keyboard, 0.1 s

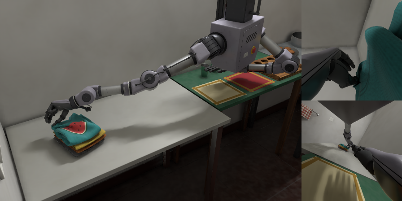R 412 841 1621, -47 80 -38, -76 -59 -29, 29, tips 55 104 74, 30 143 97, 5 154 102, -20 144 98, -44 122 85. L -500 800 1121, -51 60 -62, 82 12 -56, 25, tips 15 -27 125, 22 -67 125, 5 -66 125, -11 -40 66, -27 -37 59. Base. Camera 1703, -1 52 85, 100 2 0

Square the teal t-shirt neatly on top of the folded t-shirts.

R> x1 L> a1 r1 w2
